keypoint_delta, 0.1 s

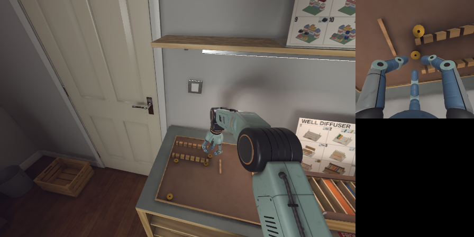R 195 642 545, 0 100 1, -57 0 82, 33, tips 0 -25 146, 21 12 146, -21 12 147. Base. Camera 1573, 0 60 80, 100 0 0

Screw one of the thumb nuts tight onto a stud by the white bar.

R499503500502501497497500505t500500500i501500500m499500500
